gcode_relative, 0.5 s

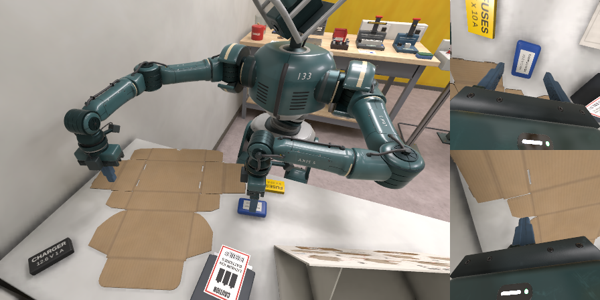R 575 -393 114, 1 0 -100, -41 91 0, 0. L 416 27 74, 0 -1 -100, 95 31 0, 82. Base. Camera 823 128 628, -67 -33 -66, -44 90 0

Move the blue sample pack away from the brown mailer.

T1 G91 G1 X0.0 Y0.0 Z0.0 A0.0 B0.0 C0.0 S0.2
T2 G91 G1 X1.2 Y-1.1 Z-53.4 A0.1 B0.1 C-0.9 S82.0
